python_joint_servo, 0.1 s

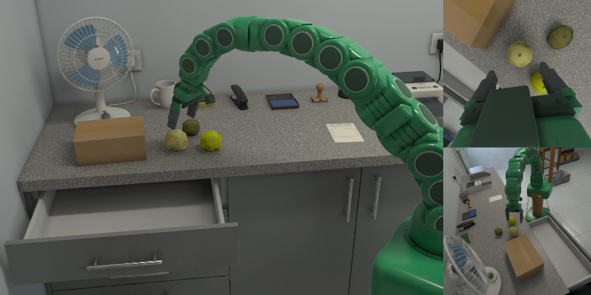R joints -19 16 8 12 -12 22 1, 866 101 1033, 33 4 -94, 11 -99 0, 94. Camera -233 1212 1716, 57 -68 -45, -77 -63 -3
arm.servo_j([-0.334, 0.275, 0.148, 0.204, -0.204, 0.380, 0.021])
arm.gripper.move(0.094)

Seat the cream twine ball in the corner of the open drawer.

arm.servo_j([-0.335, 0.296, 0.155, 0.185, -0.191, 0.379, -0.007])
